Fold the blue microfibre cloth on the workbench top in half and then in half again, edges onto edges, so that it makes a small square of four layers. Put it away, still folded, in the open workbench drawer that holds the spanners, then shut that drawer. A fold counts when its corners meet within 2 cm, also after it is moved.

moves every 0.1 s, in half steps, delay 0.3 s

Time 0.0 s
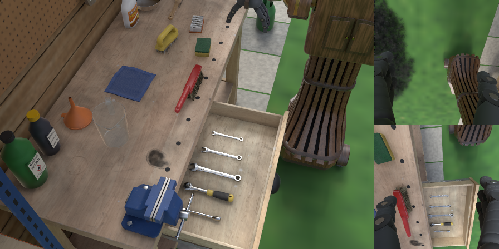C551 R548733558499600500595501468126t500425645i523574647m500574647r477574647e520713629 L716763461500600500405500532126t500576645i523426647m500426647r477426647e761664521

hold
R500496500e500496500 L500496500
R500486500e500488500 L500486500e500488500
R501474502e500476500 L500474500e500474500
R501462502e504458505 L501462502e500464500
R500452500e516428518 L501452502e500458503
R500446500e526410526 L500448500e499454506
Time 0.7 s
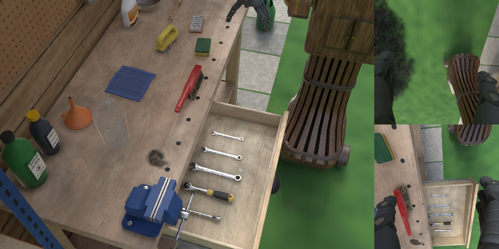C551 R548731558499600500595501469126t500425645i523574647m500574647r477574647e520712629 L716761461500600500405500532126t500576645i523426647m500426647r477426647e761662522

R503452500e515432514 L500454500e500456503
R502458499e500458500 L500458500e500460500
R499460498e496466498 L500460500e502460499
R497460500e499462498 L499458498e500460500
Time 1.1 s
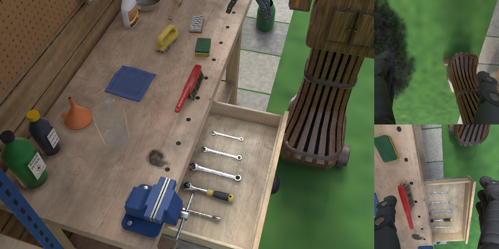C551 R548721558499600500595501468126t500425645i523574647m500574647r477574647e523697633 L716751461500600500405500532126t500576645i523426647m500426647r477426647e760654522

R500458500e502454503 L500458500e500460500
R501458502e501456502 L501458502e500458500
R503458500e500460500 L501460502e500460500
R502460499e495466496 L500462500e502460499
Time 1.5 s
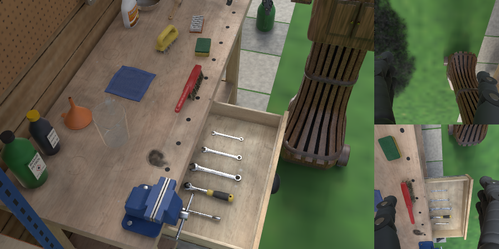C551 R548712557499600500595501469126t500425645i523574647m500574647r477574647e524688633 L716742460500600500405500532126t500576645i523426647m500426647r477426647e760645522

R500458500e499460498 L500458500e500458500
R500458500e501456502 L500456500e500458500
R501458502e500458500 L500458500e498458501
R501460502e494470495 L501462502e499460498
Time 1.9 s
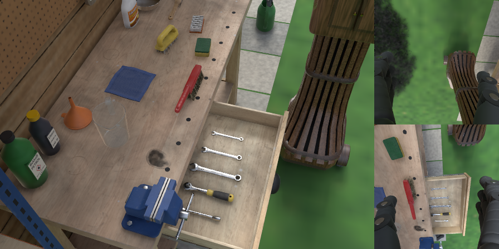C551 R548703558499600500595501469126t500425645i523574647m500574647r477574647e524678633 L716733461500600500405500532126t500576645i523426647m500426647r477426647e760636522

R500470500e474506474 L501470502e501464494
R499482498e474522472 L500482500e503476493
Re488510487
R498500501e501500502
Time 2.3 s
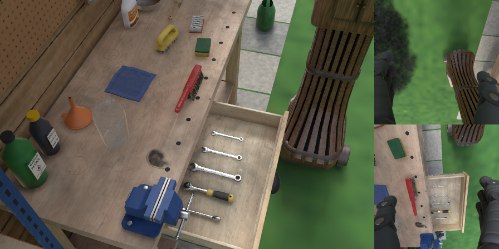C551 R548694558499600500595501468126t500425645i523574647m500574647r477574647e523670633 L716724461500600500405500532126t500576645i523426647m500426647r477426647e760626522

Re502498503 L501498502
hold
hold
R498502480497496492500t500506500i500494500m500494500r500494500
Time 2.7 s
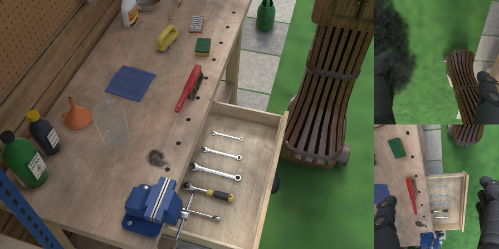C551 R548693557499600500595501468126t500425645i523574647m500574647r477574647e520673629 L716723461500600500405500532126t500576645i523426647m500426647r477426647e761623521

R494504455491494484500t500512500i500488500m500488500r500488500
R490504431484492477500i500489500m500489500r500489500
R484506413477488475500t500509499i500490499m500490499r500490499
R475508404473488480500t500507499i500489499m500489499r500489499 L501498502
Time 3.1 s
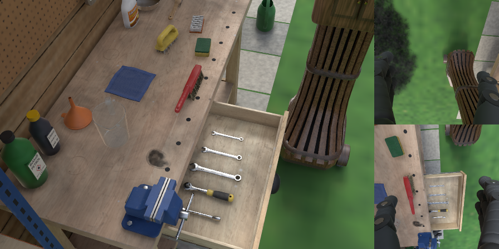C551 R548693555503600498595497470125t500428645i523570647m500570647r477570647e521671630 L716723461500600500405500532126t500576645i523426647m500426647r477426647e761623521

R467510403471490484500t500506500i500489500m500489500r500489500
R460512403469490488500t500506500i500488500m500488500r500488500 L500498500
R453518401469490491500t500507500i500487500m500487500r500487500 L499500498
R450522403468492496500t500508500i500488500m500488500r500488500
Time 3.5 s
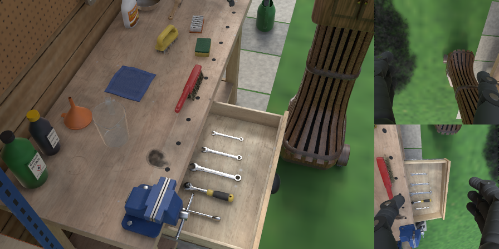C551 R544695535520597483595477481099t500439645i523556646m500556646r477556646e523661628 L716723461500600500405500532126t500576645i523426647m500426647r477426647e761623522

R452524406468492501500t500509500i500488500m500488500r500488500
R454528410467490502500t500510500i500488500m500488500r500488500
R456534411465490506500t500510500i500488500m500488500r500488500
R456540411463492507500t500511500i500495500m500495500r500495500
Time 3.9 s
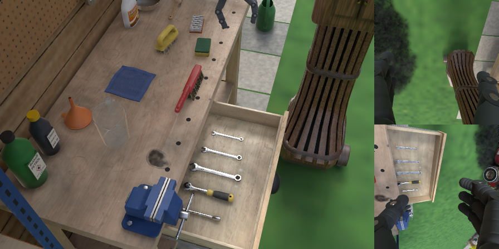C551 R534700514527590465595469494078t500446645i523542647m500542647r477542647e524653622 L716723460500600500405500532126t500576645i523426647m500426647r477426647e760623522

R455546414463494507500t500510500i500495500m500495500r500495500
R455548421461498508500t500511500i500497500m500497500r500497500
R458544429463502510500t500512500
R459540440463506510500t500503499i500498500m500498500r500498500
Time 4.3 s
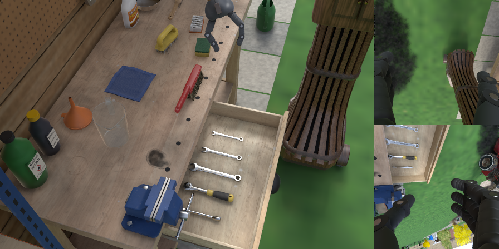C551 R525708494528579446596473509057t500457645i523531647m500531647r477531647e524648611 L716723461500600500405500532126t500576645i523426647m500426647r477426647e761623522

R459536453464510511500t500513497i500492499m500492499r500492499
R457532464468516513500t500502499i500499500m500499500r500499500 L500498503
R454528471471522514500t500513498i500495499m500495499r500495499 L500498500
R459522480477522512500t500500501i500503500m500503500r500503500 L502500499
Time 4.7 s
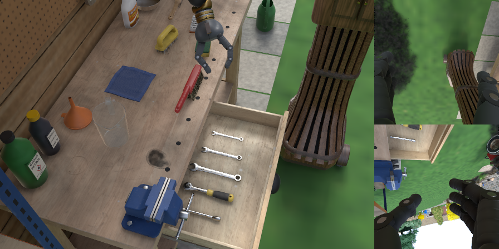C551 R515717480521564426598483513044t500466645i523528647m500528647r477528647e521650602 L716723461500600500405500532126t500576645i523426647m500426647r477426647e761623522

R464514491485520511500
R469508498487518509500
R471506504490516510500e493522510 Le500500500
R471508508493516507500e493514507
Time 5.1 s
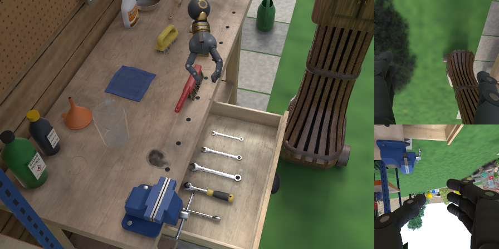C551 R505722474504550413600494501034t500474644i523525646m500525646r477525646e518657601 L716723461500600500405500532126t500576645i523426647m500426647r477426647e761624522

R469510512496518508500e492520516
R471512511495518506500e495530516
R465508516497522510500e494530519
R456508524499530513500e493536525 L500498500
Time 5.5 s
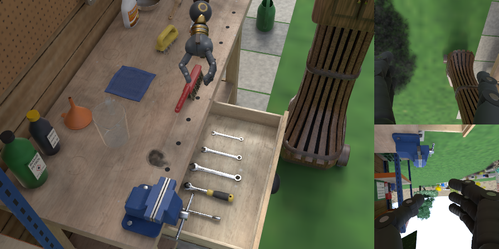C551 R500723474493545411600499491038t500471645i523527646m500527646r477527646e517661603 L716722461500600500405500532126t500576645i523426647m500426647r477426647e761623522

R450508534504534512500
R450508541508534511500
R451508548513534511500
R454506553517532510500
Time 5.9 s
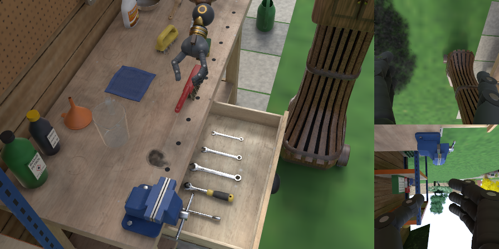C551 R489726479471541414595507471039t500471645i523527646m500527646r477527646e515669608 L716723461500600500405500532126t500576645i523426647m500426647r477426647e761623521

R455502554521528509500
R451502555526526508500e504604522 L499500498
R447502553526522506500e501564512
R447502546526518501500e502558499 Le500500500
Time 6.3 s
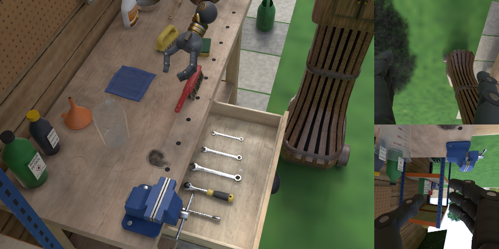C551 R479727489448547428585518450039t500471645i523527646m500527646r477527646e514680614 L716723461500600500405500532126t500576645i523426647m500426647r477426647e761623522

R446500544526516501500
R438508547528514497500
R423508553532512497500
R417526553531512492500
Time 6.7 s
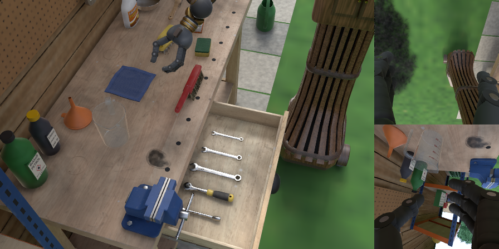C551 R467729501437557448576531443039t500471645i523527646m500527646r477527646e514695617 L716723461500600500405500532126t500576645i523426647m500426647r477426647e760622521

R419536551530510491500
R424548552531510488500
R431558555528508484500
R442568557527506483500
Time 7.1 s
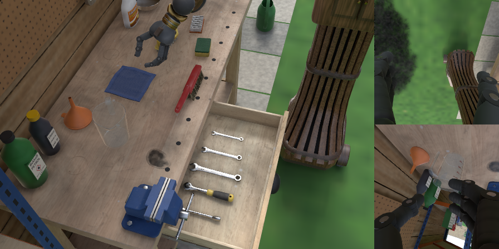C551 R450732513437570468573540444039t500471645i523527646m500527646r477527646e516713610 L716723461500600500405500532126t500576645i523426647m500426647r477426647e761623522

R451574558529504482500
R466584552528502477500
R478588545527500476500
R492590543527498476500
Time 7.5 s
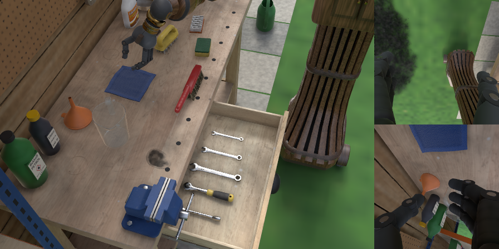C551 R436746526446583487576542450039t500471645i523527646m500527646r477527646e517722600 L716723461500600500405500532126t500576645i523426647m500426647r477426647e761623521

R502584540524496475500
R507568534519496479500
R510550525514496482500
R508526514 L498500501
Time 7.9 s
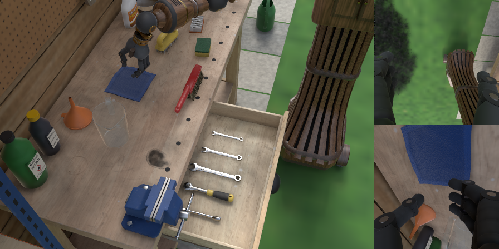C551 R433765536463593504584535458039t500471645i523527646m500527646r477527646e519726589 L716723461500600500405500532126t500576645i523426647m500426647r477426647e761624522

R502506506 L499500498
hold
hold
hold
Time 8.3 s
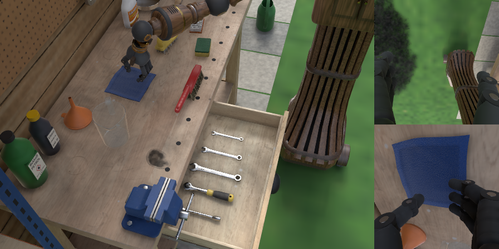C551 R434775541473596511588529463039t500471645i523527646m500527646r477527646e520727582 L716723461500600500405500532126t500576645i523426647m500426647r477426647e761623521

hold
hold
R500498503 L502498503
L501498504
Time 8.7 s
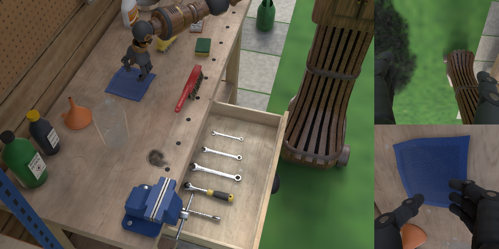C551 R434774541473596511588529463039t500471645i523527646m500527646r477527646e520727583 L716723461500600500405500532126t500576645i523426647m500426647r477426647e761623521

hold
R500500500
hold
R500510503
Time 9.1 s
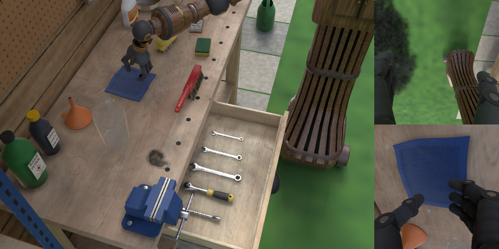C551 R434774541473596511588529463039t500471645i523527646m500527646r477527646e520727583 L717723461500600500405500532126t500576645i523426647m500426647r477426647e761623522

R500524507
R501532509500502500500
R500534507
R501532502
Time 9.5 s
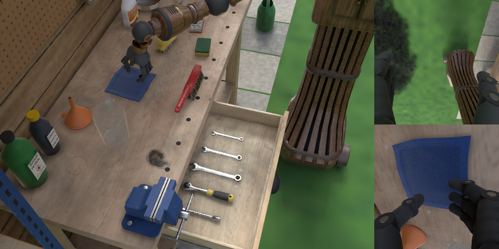C551 R434776541473596511588530463039t500471645i523527646m500527646r477527646e520727583 L716723460500600500405500532126t500576645i523426647m500426647r477426647e760623521

R502530499
R500528500
R500524503 L501498502
R501516502
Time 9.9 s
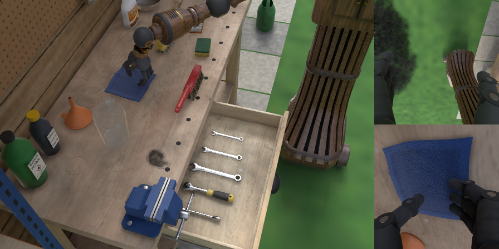C551 R434782542473596512588529462039t500471645i523527646m500527646r477527646e521729583 L716723461500600500405500532126t500576645i523426647m500426647r477426647e761623521

R502508496 L502500499
hold
hold
hold
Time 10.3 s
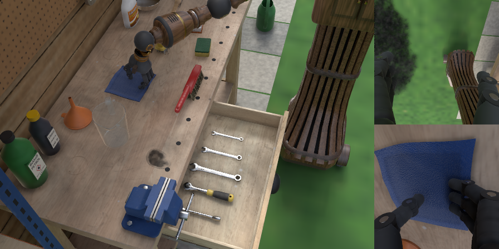C551 R434788543473596512588529462039t500471645i523527646m500527646r477527646e522731582 L716723461500600500405500532126t500576645i523426647m500426647r477426647e761623521

R500502503
R500506503
R500506503
hold
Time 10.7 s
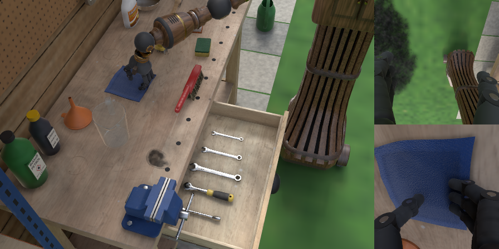C551 R434788542473596512588530462039t500471645i523527646m500527646r477527646e522731582 L716723461500600500405500532126t500576645i523426647m500426647r477426647e761623521

Ri500501501
Rm500501501r500501501
R501502502
R515502504
R531502505500500497500i500502500
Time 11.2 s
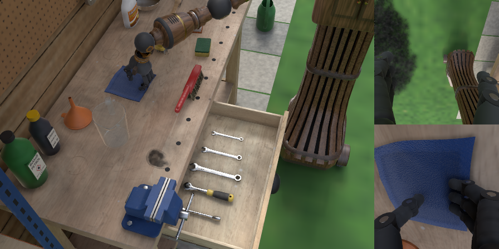C551 R434789542473596511588529462038t500471645i523527646m500527646r477527646e522731581 L716723461500600500405500532126t500576645i523426647m500426647r477426647e761623521

R547502508499500496500m500502500 L501498502
R560502511498500494500r500502500
R566502509497500492500
R566502509497500492500i500502501r500503500 L498500501
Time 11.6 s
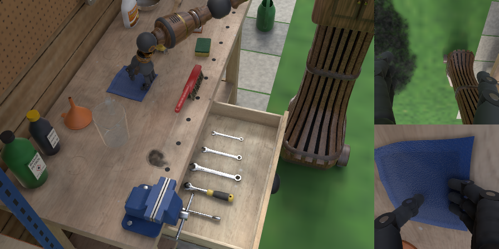C551 R436789542473596512588529462038t500471645i523526647m500527647r477527647e523733586 L716723460500600500405500532126t500576645i523426647m500426647r477426647e761623521

R562504507497500492500i500502501m500502501 L498502497
R559502507497502492500
R551502505497502492500 L500498500
R540502503498500494500
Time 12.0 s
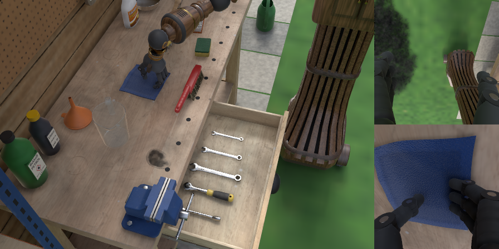C551 R449789543477597510589525462039t500471645i523528646m500528646r477528647e523734601 L716722461500600500405500532126t500576645i523426647m500426647r477426647e760623522

R521502502
Rm500501500
Rr500500501
hold
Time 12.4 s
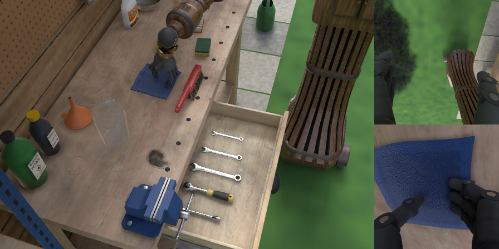C551 R462789544481598508590520461040t500471645i523528647m500528647r477529647e522729610 L716723461500600500405500532126t500576645i523426647m500426647r477426647e760623521

R500498500
R501486502r500499500
R503474498i500501500
R513478491498498494500i500500499m500499500
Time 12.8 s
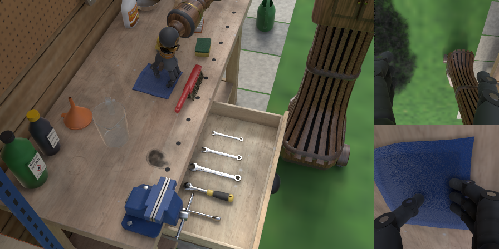C551 R463789545482598508590520461040t500471645i523528647m500528647r477529647e522729611 L716723460500600500405500532126t500576645i523426647m500426647r477426647e760623521

R523492484495498486500i500499500
R527502486494498485500i500499500 L500500500
R528506487494498485500i500499500
R520510490495498489500
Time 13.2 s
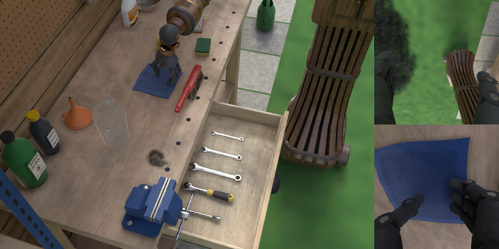C551 R464786544482598508590519461040t500471645i523529647m500529647r477528647e521727611 L716723461500600500405500532126t500576645i523426647m500426647r477426647e761623522

R514516495497500492500
R508520497 L500500500
R502522499
R500514500
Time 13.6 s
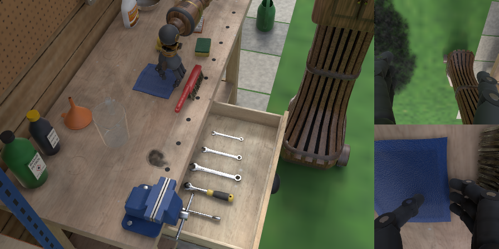C551 R470787540494600503592507462039t500471645i523528647m500528647r477528647e521728610 L716723461500600500405500532126t500576645i523426647m500426647r477426647e761623522

hold
hold
hold
L501498504
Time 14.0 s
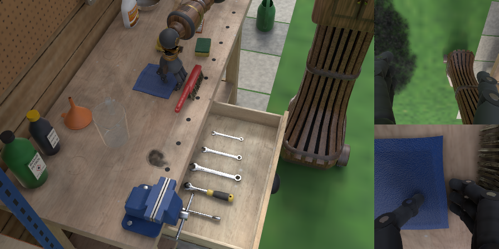C551 R471791540496600502592505462039t500471645i523528647m500528647r477528647e522731609 L716723461500600500405500532126t500576645i523426647m500426647r477426647e761623521

Rr500501500 L500498500
Rt500502500i500497500m500497500r500497500 L496500495
Rt500505500i500495500m500494500r500494500
Ri500495500
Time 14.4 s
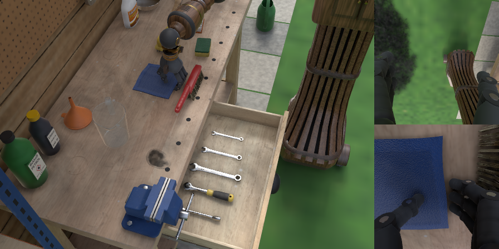C551 R471791540495600502592505462039t500471645i523528647m500527647r477527647e522731609 L717723461500600500405500532126t500576645i523426647m500426647r477426647e761623522

Rt500505500i500495500m500494500r500494500
Rt500505500i500495500m500494500r500494500
Rt500505500i500495500m500494500r500494500
Rt500505500i500495500m500494500r500494500
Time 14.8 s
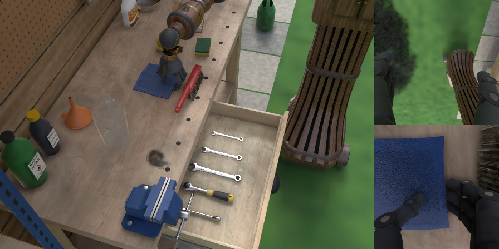C551 R471791540495600502592505462032t500474645i523524647m500523647r477524647e522731609 L716723460500600500405500532126t500576645i523426647m500426647r477426647e760623521

Rt500505500i500495500m500494500r500494500
Rt500505500i500495500m500494500r500494500
Rt500505500i500495500m500494500r500494500
Rt500505500i500495500m500494500r500494500
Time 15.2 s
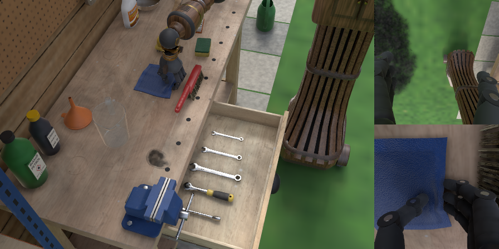C551 R471791540495600502592505462021t500478645i523519647m500517647r477517647e522731609 L716723460500600500405500532126t500576645i523426647m500426647r477426647e760623521

R503500500t500505500i500495500m500494500r500494500 L502498503
R503502498t500505500i500495500m500493500r500494500 L504500502
Rt500506500i500494500m500492499r500494500
R500502497t500506500i500494500m500492499r500494500
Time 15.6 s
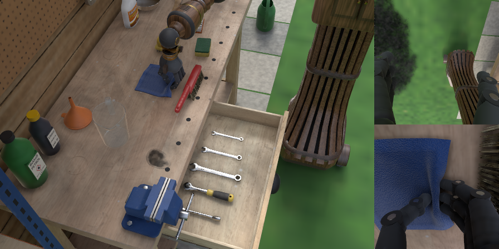C551 R471791541495600502592505462011t500483645i523513647m500511647r477511647e522731610 L716723461500600500405500532126t500576645i523426647m500426647r477426647e760623521

R499502498t500501499i500494499m500492498r500494499
Ri500494499m500496498
Rt500503499i500497500m500494498r500498499
R500502503t500507498i500499499m500493497r500498499
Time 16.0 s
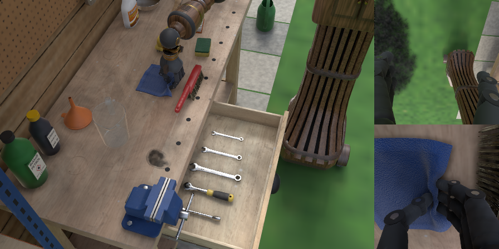C551 R471791540495600502592505462005t500485646i523508647m500508648r477505647e522731609 L716723461500600500405500532126t500576645i523426647m500426647r477426647e761623521

Rt500509498i500499499r500498499
hold
R498502501m500492497
hold
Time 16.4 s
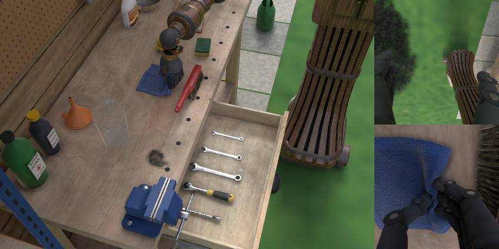C551 R471791540495600502592505462004t500485646i523503647m500507649r477501647e522731609 L716723461500600500405500532126t500576645i523426647m500426647r477426647e761623521

R501502502
hold
R497504500t500507497 L498500497
Rr500498499 L499500498
